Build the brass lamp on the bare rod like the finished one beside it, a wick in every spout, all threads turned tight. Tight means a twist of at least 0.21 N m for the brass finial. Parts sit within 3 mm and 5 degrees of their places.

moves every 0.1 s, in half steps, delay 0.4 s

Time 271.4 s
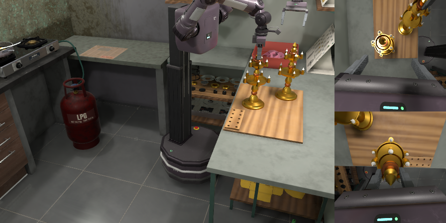C531 R624670672500600499487499401044e548579663 L681638714484593468410500544110e638584793

R497500500500392500500e506502502
R497498500500392500500e506504499
R497498500500392500460
R497498500500392500460
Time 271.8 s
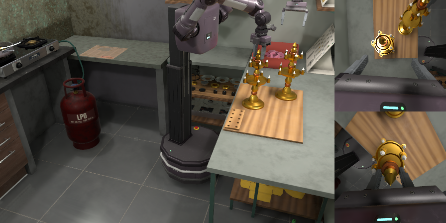C531 R623670672500600500563500423044e548579663 L681638714484593468410500544110e638584793

R496498502500398500460
R497498500500438500460
R498500499500478500469
hold
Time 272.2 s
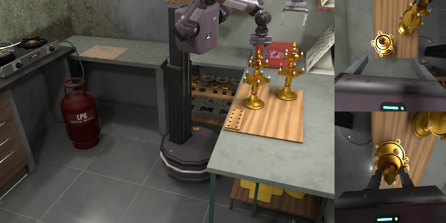C531 R624670672500600500600500494044e548578664 L681638714484593468410500544110e638584793

hold
hold
hold
hold
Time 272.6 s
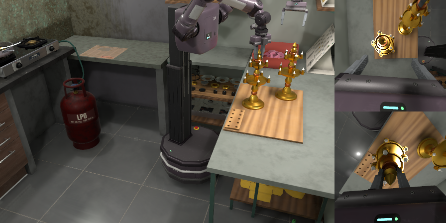C531 R623670672500600500591500541031e547576667 L681638714484593468410500544110e638584793

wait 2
R498500499500546500500
R498500499500592500500
R498500499500608500500
R497500500500610500500
R497500500500610500500
R497500500501610498500
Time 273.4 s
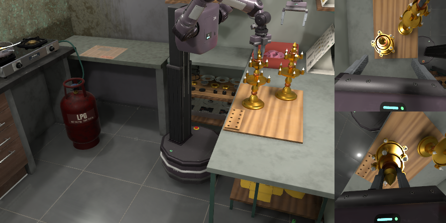C531 R623670672500600500596500529031e547577666 L681638714484593468410500544110e638584793

R497498500501610498500
R497498500500608500500
R497498500500608500500
R497498500500608500500e508506496
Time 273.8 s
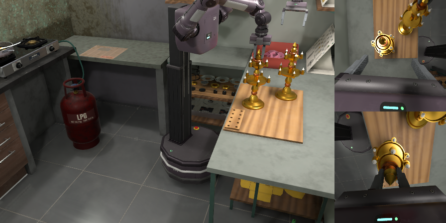C531 R623670672500600500587500450031e549581660 L681638714484593468410500544110e638584793

R497498500498608499500
R497498500498608499500e505500504
R497498500500608500500e503498505
R497498500500606500500e503498505
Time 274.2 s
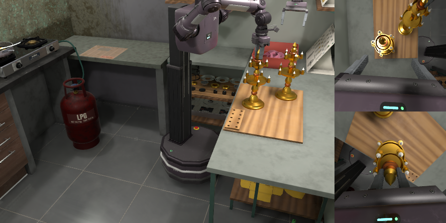C531 R623670672500600500522500402031e550587655 L681638714484593468410500544110e638584793

R497498500500608500500e506504502
R499498502500608500500e506502502
R499498502498608499500e505498504
R499498502498608499500e506502502
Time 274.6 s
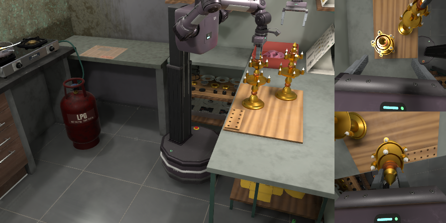C531 R623670672500600500443500418031e550586655 L681638714484593468410500544110e638584793

R499498502500608500500e504502501
R499498502500608500500e504504501
R499498502500608500500e505500504
R499498502498608499500e504504501
